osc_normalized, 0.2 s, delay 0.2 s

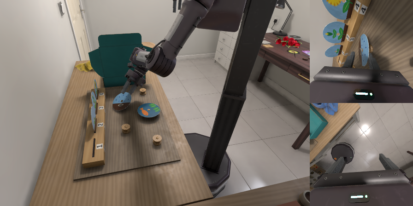R 389 -475 399, 0 0 -100, 0 -100 0, 110. L 434 229 85, 30 65 -70, -30 -63 -71, 40. Base. Camera -32 921 637, 31 -73 -60, -92 -39 0

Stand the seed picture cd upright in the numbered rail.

[0.000, 0.000, 0.000, 0.000, 0.000, 0.000, -1.00, 0.000, 0.000, 0.000, 0.000, 0.000, 0.000, 0.27, 0.000, 0.000, 0.000]
